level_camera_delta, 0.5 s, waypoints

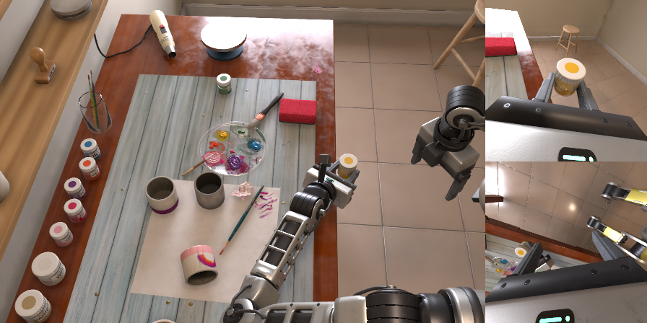R 363 878 600, 0 100 0, 48 -1 -88, 96. L 216 1030 729, 55 38 74, 80 0 -59, 41. Camera 1138, -3 80 59, 100 4 0

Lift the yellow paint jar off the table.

R494512508501566501492 L606492417500550499490
